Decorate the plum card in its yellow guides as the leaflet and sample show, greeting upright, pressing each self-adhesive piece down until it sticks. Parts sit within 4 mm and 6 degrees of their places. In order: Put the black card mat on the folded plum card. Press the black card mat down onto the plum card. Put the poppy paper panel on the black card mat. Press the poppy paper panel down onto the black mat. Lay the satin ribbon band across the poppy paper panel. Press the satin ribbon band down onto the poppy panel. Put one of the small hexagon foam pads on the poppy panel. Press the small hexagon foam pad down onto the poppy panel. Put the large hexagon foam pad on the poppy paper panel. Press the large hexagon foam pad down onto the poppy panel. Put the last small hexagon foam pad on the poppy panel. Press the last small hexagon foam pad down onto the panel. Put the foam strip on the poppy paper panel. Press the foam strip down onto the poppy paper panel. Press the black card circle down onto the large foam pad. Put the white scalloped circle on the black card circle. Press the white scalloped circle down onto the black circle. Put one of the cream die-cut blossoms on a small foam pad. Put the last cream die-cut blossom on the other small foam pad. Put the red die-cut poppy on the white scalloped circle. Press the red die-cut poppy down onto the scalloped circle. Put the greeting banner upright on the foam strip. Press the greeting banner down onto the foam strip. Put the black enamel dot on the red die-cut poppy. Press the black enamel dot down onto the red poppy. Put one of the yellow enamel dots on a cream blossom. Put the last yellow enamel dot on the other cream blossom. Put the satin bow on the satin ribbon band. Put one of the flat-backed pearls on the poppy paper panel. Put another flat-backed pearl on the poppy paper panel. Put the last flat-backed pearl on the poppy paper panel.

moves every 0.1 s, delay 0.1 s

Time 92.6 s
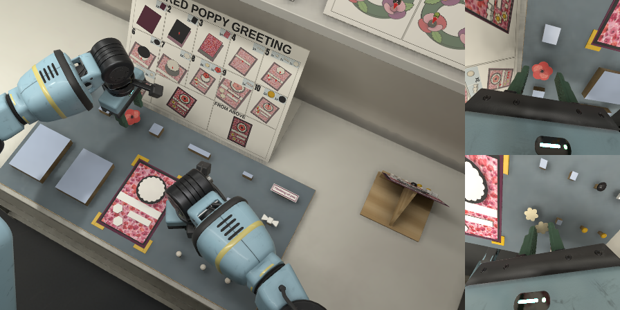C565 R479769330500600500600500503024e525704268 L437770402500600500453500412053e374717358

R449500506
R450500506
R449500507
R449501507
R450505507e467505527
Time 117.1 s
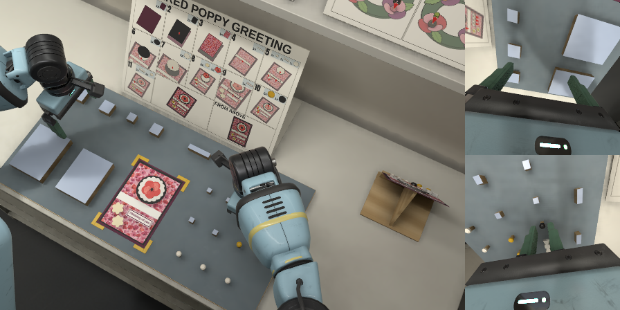C565 R509771342499600500548500588022e525702269 L409757394500600500453500412110e340716364

R500506500
hold
hold
R500500500500500500487
hold
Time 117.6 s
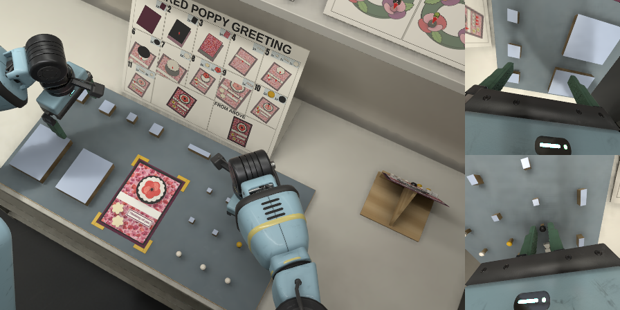C565 R509773342499600500548500588022e524703269 L409757394500600500453500412110e340716364

hold
hold
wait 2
R500498500
R500492500
R497487501
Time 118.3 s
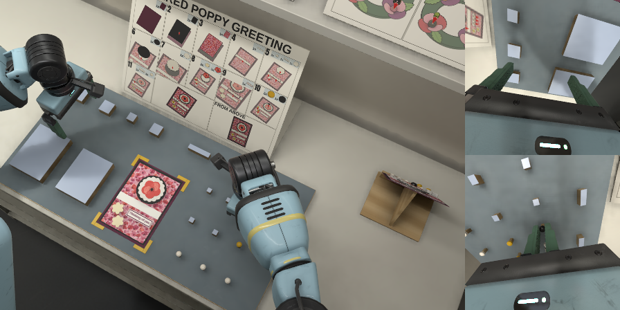C565 R509772342499600500548500588012e524703269 L409757394500600500453500412110e340716364

R482490505e497492508
R466496508
R458499510
R457499511
R457500510
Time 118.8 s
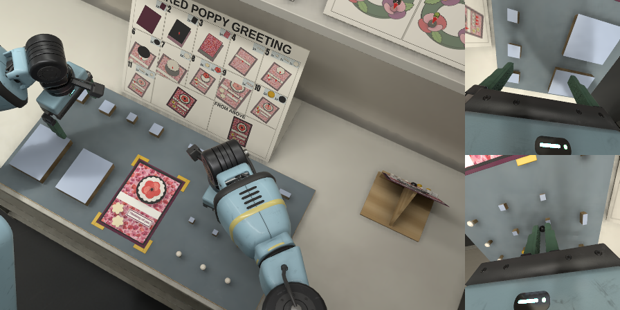C565 R494769346499600500548500588012e521701274 L409757394500600500453500412110e340717364

R457500510
R457500511e480500522
R457500511e478499522
R457500511e477500521
R458501510
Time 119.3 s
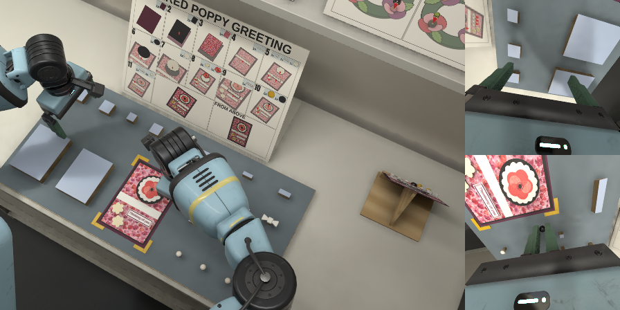C565 R471769351499600500548500588012e511702286 L409757394500600500453500412110e340716364

R458505510
R461507509
R476505505
R491502502
hold
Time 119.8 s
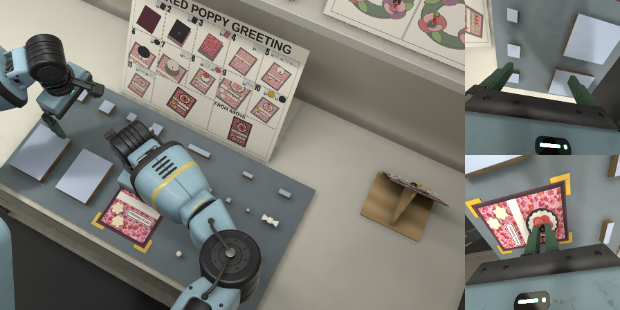C565 R453771355500600499548501588012e498705295 L409757394500600500453500412110e340717364

R501500500
hold
hold
R500505500
R501510500
R500512500
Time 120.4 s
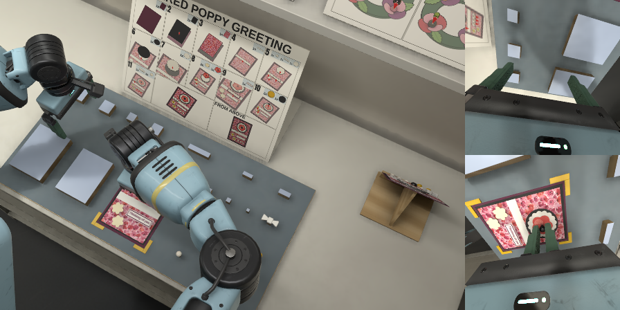C565 R453772356499600500548501588012e498705295 L409757394500600500453500412110e340716364

R500509500
hold
hold
hold
hold
R500501500500500500506
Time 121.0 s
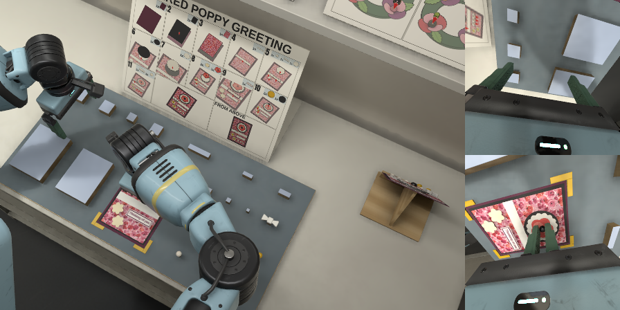C565 R453775356499600500548501588012e498707295 L409757394500600500453500412110e340716364

hold
hold
hold
R500499500
R500493500
R500487500
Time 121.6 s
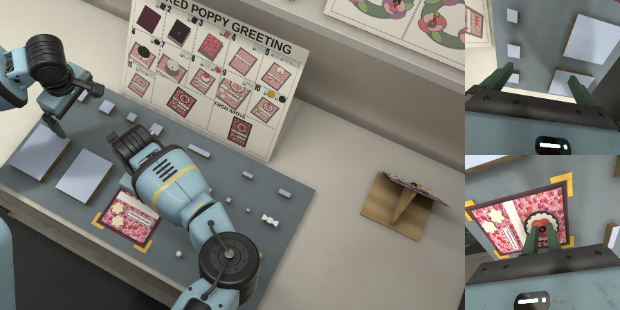C565 R453775356499600500548501588018e498707295 L409757394500600500453500412110e340717364

R500489500
R500495500
hold
hold
R500500500500500500482
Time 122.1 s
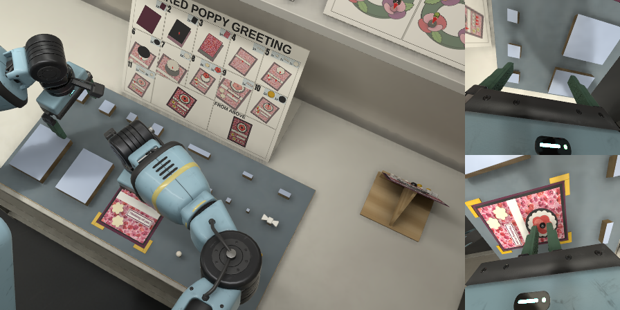C565 R453771356499600500548501588018e498705295 L409757394500600500453500412110e340716364

hold
hold
hold
R500501500
R500504500
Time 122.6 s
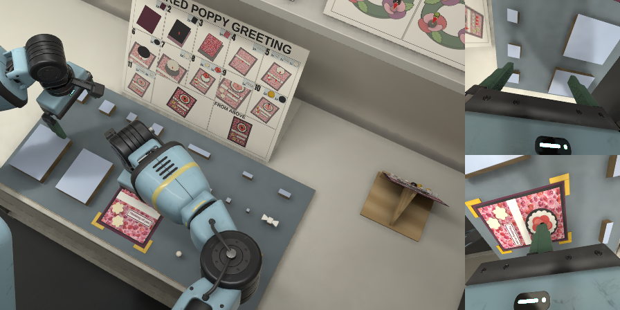C565 R453771356499600500548501588000e498705295 L409757394500600500453500412110e340716364

R500507500e499500501
R500508500
R500507500
hold
hold
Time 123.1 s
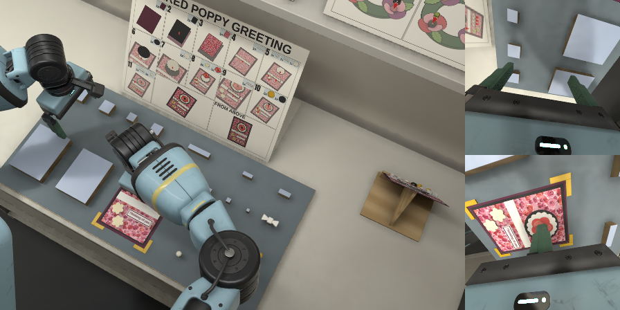C565 R453774356499600500548500588000e498706295 L409757394500600500453500412110e340717364

hold
R500498499
R503492498
R516488490
R531489480500500500521
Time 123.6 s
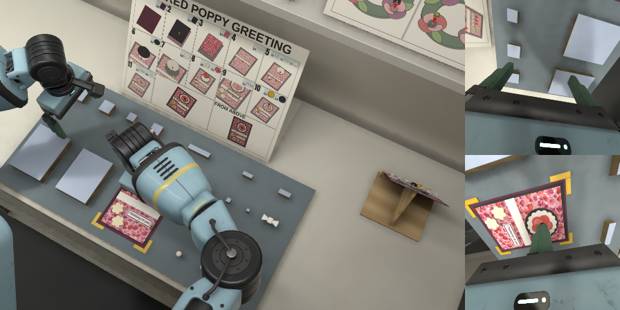C565 R454771355499600500547500588000e499705295 L409757394500600500453500412110e340717364

R539494474
R539498473e533494471
R538500474
R537500475
R539500474
